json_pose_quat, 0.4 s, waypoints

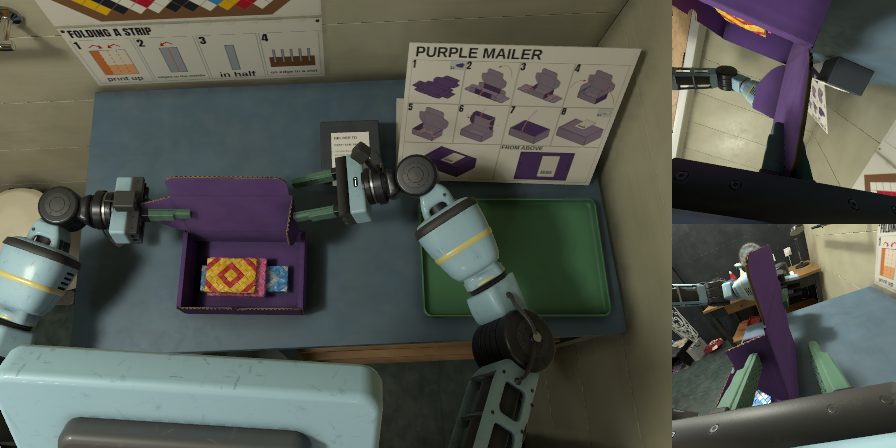R 607 -81 998, -5 96 -26, 99 2 -11, 55. L 605 127 975, -2 -100 -9, 99 -1 -13, 3. Base. Camera 257 -141 1945, 30 0 -95, -4 -100 -1
{"right": {"position": [0.607, -0.081, 0.998], "rotation": [0.464, -0.579, -0.543, -0.393], "gripper": 0.055}, "left": {"position": [0.605, 0.127, 0.975], "rotation": [0.439, 0.492, 0.549, -0.514], "gripper": 0.003}, "base": [0.000, 0.000, 0.000]}

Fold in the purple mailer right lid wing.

{"right": {"position": [0.612, -0.050, 0.995], "rotation": [0.465, -0.579, -0.543, -0.392]}, "left": {"position": [0.607, 0.125, 0.973], "rotation": [0.442, 0.484, 0.560, -0.507], "gripper": 0.000}}
